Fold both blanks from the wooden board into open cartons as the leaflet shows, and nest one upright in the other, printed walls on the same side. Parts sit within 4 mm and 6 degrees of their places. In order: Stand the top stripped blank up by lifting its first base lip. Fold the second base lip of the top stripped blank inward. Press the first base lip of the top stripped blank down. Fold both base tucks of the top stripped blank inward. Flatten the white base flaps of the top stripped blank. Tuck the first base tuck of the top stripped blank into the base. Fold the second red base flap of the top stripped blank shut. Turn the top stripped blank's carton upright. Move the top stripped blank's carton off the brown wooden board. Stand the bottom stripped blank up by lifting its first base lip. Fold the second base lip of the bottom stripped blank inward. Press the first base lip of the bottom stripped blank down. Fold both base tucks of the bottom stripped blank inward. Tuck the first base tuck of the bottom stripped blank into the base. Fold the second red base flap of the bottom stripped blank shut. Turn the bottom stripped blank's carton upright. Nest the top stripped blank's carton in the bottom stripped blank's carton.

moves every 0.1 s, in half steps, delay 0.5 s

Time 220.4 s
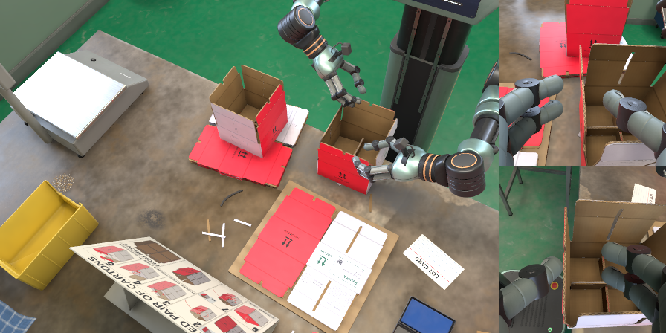C558 R538733438561562452453480414035t500473645i512525646m488525646e538705538 L541735393425543551558503582035t500527645i512475647m488475647e625719429

R455532420470460527500 L522548450446504523500
R471540412472462526500 L524548456450504519500
R483546413475466524500 L523542459454502514500
R492550415475468521500 L522538464456502510500
R497554416477468520500 L521536470458502509500
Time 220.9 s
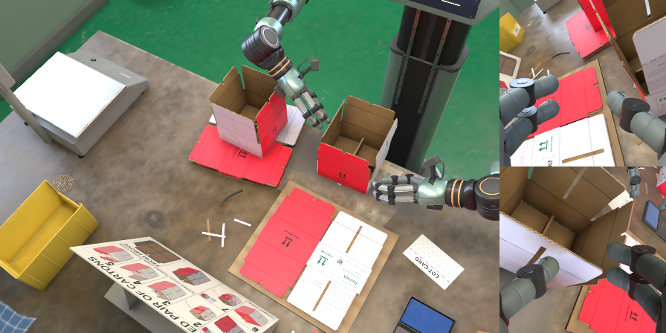C558 R515735422559565453495444417040t500471646i512528647m488528646e510711525 L549744376417540538555557561039t500529645i512472647m488473647e642717420

R503556417478470517500 L518532474458500506500
R504556418479472516500 L516526473462500504500
R507560419479472516500 L514524474463502503500
R508556428481474515500 L511520476467502500500
R504534459488484510500 L506510487480500499500
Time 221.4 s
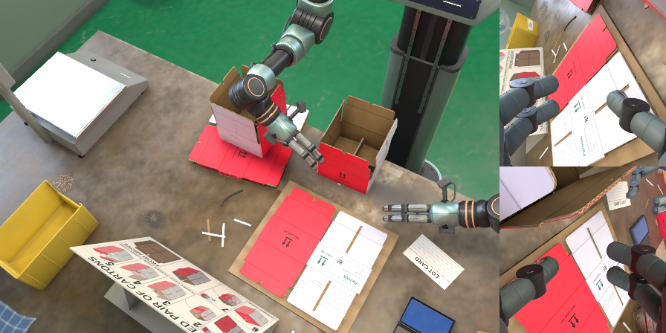C558 R508748398561566457533429439040t500471646i512528647m488528646e515718493 L555756364412541522546585527039t500529645i512472647m488473647e648716417

R501510490 L502500499493500500500
hold
hold
hold
hold
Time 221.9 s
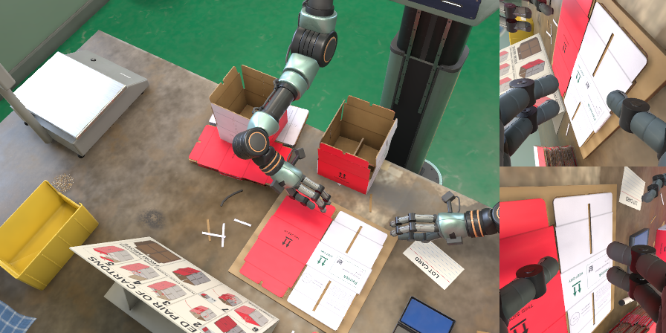C558 R510764376564566461556425464040t500471646i512528647m488528646e515714467 L558763356411544509544590497039t500529645i512472647m488473647e649715416

hold
R497498499 L498500501
R498498501
hold
hold
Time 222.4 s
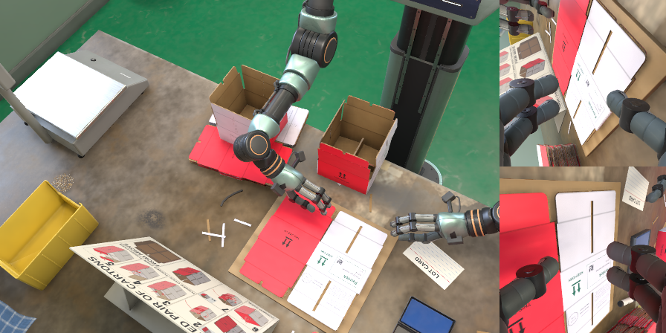C558 R510764376563567461557426465040t500471646i512528647m488528646e515714466 L558763356411544509544590495039t500529645i512472647m488473647e650715416

R501516504 L494518506
R501536504 L488540508
R499544506 L482548509
R498540504 L482544509
R499528503 L488532510
R499516503 L491516508
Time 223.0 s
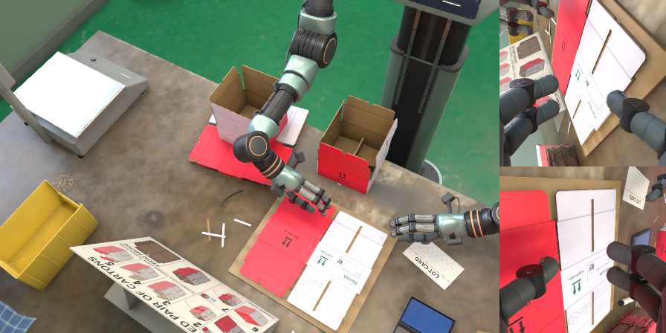C558 R510764376563567461557426465040t500471646i512528647m488528646e514713465 L558763356411544509544590496039t500529645i512472647m488473647e649715416

R502508503 L493506507
R502506503 L493500507
Rt500497500 L493500507
Rt500496501 L493500507
Rt500495501 L494498506t500502501
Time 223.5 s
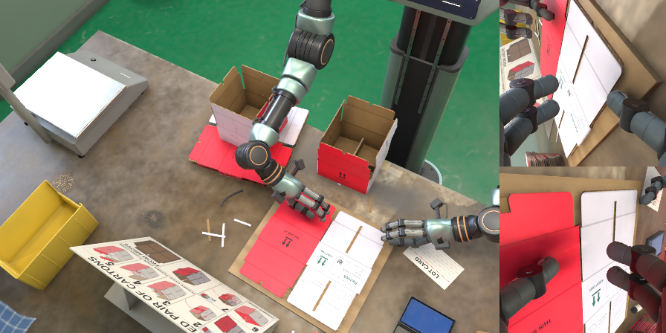C558 R510775376564567461557425465040t500471646i512528647m488528646e513713464 L554775358410544509543590496039t500529645i512472647m488473647e642717417

Rt500494501
Rt500493502 L497492502
L495484503t500502501
Rt500492502 L494476502
L492470498
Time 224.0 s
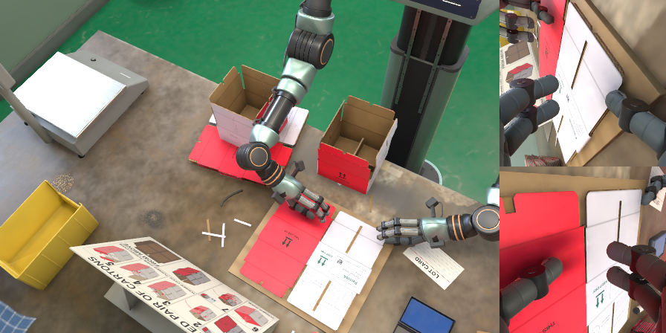C558 R510776376563567461557426465037t500474644i512528647m488528646e512712464 L552776359411544509544590495038t500528645i512472647m488473647e640717417

Rt500492502 L488462493t500498499
Rt500491502 L485456488
L482454483t500497499
L479458478t500496499
Rt500491502 L477464477
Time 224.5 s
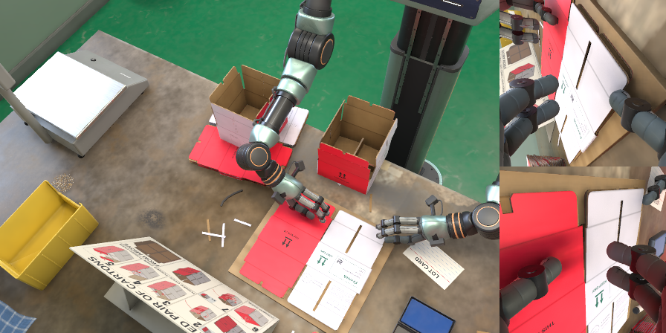C558 R510776376563567461557426465038t500473645i512528647m488528646e512712464 L552773359411544509544590495042t500532646i512472647m488473647e641717418

L479470478t500496500
Rt500490502 L486480485
L495492496t500496500
L509498496
Rt500490502 L522502493
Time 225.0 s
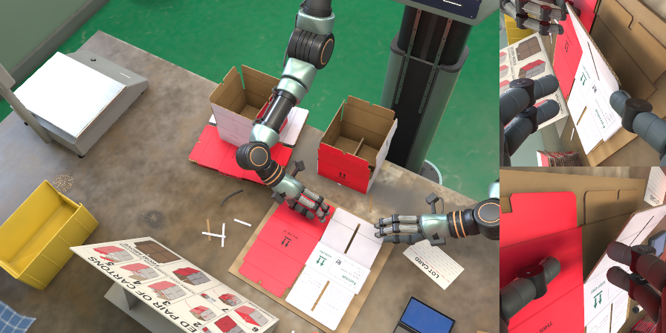C558 R509775376563567461558426465039t500472645i512528647m488528646e512712464 L549763355411545509544589495042t500531645i512472647m488473647e641717416

L520502494t500499500
Rt500489501 Lt500502500
hold
hold
Rt500489502 L517518522503498501500
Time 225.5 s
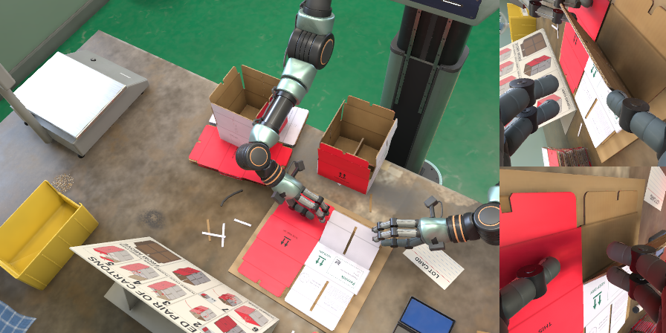C558 R509775376563567461558426465039t500472645i512528647m488528646e512712464 L547759351411544509544590496039t500528645i512472647m488473647e640717413

L534540540503496501500
Rt500488502 L525560534503496501500
L503566515506494501500
Rt500489502 L489546509506494501500
L482514509506494501500
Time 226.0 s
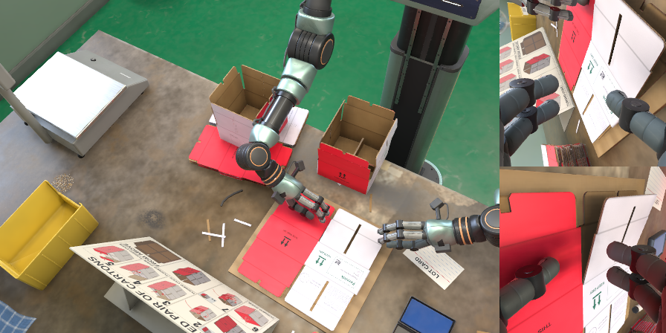C558 R509775376563567461557426466039t500472645i512528647m488528646e512712464 L550760350411544509544590496039t500529645i512472647m488473647e642716412

L480500513507492500500
L478496514510490501500
L472492516514482503500
L466490518519476504500
L465492523524474503500
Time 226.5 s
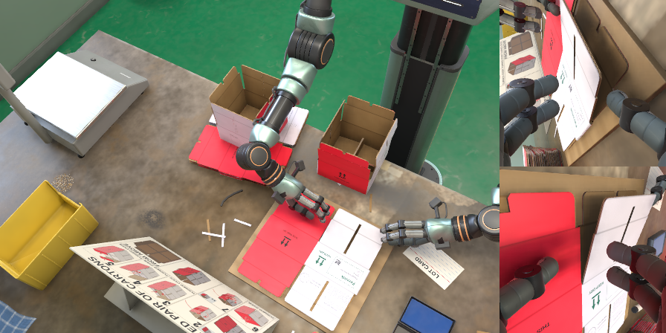C558 R510775376563567461557426466040t500471645i512528647m488528646e512712464 L553773357410542506543590501039t500529645i512472647m488473647e641717417

L464492526524472503500
L464494529524472503500
L464494529521474503500
Rt500489502 L477496520513484501500
hold
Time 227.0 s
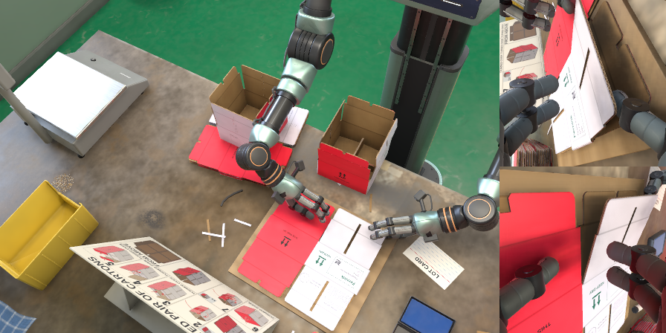C558 R510775376563567461557426466040t500471645i512528647m488528646e512712464 L546773360409540499540590518039t500529645i512472647m488473647e638718424

hold
Rt500489502
hold
hold
Rt500502501i500495500m500495500 Lt500495500i500505500m500505500
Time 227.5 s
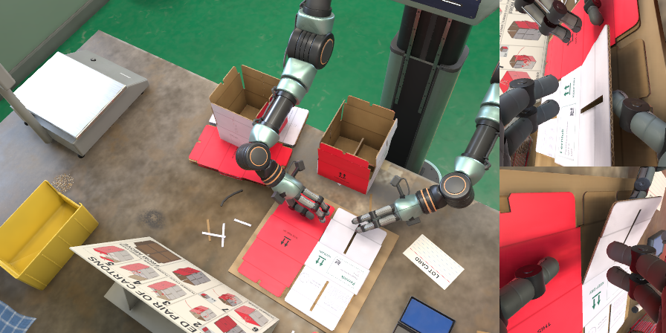C558 R509775376563567461557426466040t500471645i512528647m488528646e512712464 L537771367409540486530585544039t500529645i512472647m488473647e631719436

Rt500504500 L500500500501502502500
Rt500500501i500499500m500500501 Li500505500m500505500
R504500502t500507499i500494499m500495499 Lt500495500i500505500m500505500
R504488502t500513496i500489497m500489497 Lt500495500i500505500m500505500
R499474506t500515495i500487496m500487496 Lt500495500i500505500m500505500
